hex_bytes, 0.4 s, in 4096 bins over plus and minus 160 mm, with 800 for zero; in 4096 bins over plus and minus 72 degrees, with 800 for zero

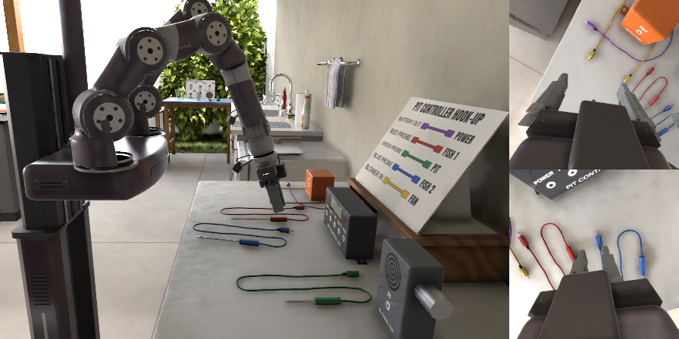R 78 369 998, 31 95 -5, -17 1 -98, 30. L 24 270 1336, 26 95 13, 44 0 -90, 94. Base. Camera 444, 1 26 97, 100 -3 0

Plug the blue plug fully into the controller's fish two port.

7F088C9DE7F97FF80DAF5800800800800800800000800800800
